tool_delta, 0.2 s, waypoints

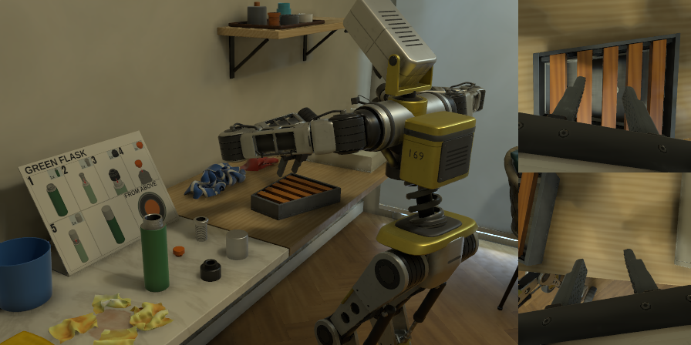R 352 557 1871, -40 91 12, 29 0 96, 50. L 95 590 1677, -25 90 35, 81 0 58, 50. Base. Camera 1491, 0 34 94, 100 0 0

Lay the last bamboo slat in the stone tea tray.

R500500500500500500500 L502361476482499541500 B500500500
